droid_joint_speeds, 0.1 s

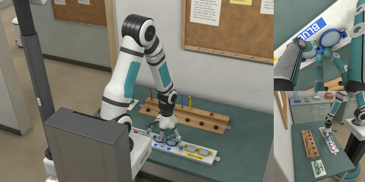R joints 13 23 137 4 21 -17, 395 -71 36, -2 3 -100, 100 0 -2, 18, tips 0 -16 147, 100 -33 140, 10 14 147, -10 14 147, -89 -29 145. Torso joints 731. Base. Camera -775 -559 1146, 74 40 -55, 44 -89 -5

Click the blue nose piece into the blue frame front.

[0.00, 0.00, 0.00, 0.00, 0.00, 0.00, 0.88, 0.000, 0.000, 0.000, 0.000, 0.000, 0.000, 0.012, 0.002, 0.002, 0.000, 0.000, 0.000, 0.000, 0.000, 0.000, 0.000, 0.000, 0.000, 0.00]
